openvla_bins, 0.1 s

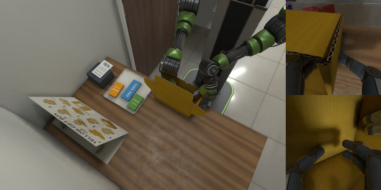R 180 24 1041, 43 74 51, 69 9 -72, 35, tips 0 -26 146, 12 25 147, -12 25 147. L 294 54 1017, -30 61 74, 77 61 -19, 20, tips 0 16 143, 12 -22 146, -12 -19 146. Base. Camera 979, -9 -46 -88

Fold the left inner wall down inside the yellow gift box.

128 128 128 128 128 128 103 128 128 128 128 128 128 128 128 128 128 128 128 131 124 132 0 128 127 128 128 129 128 128 129 128 128 128 128
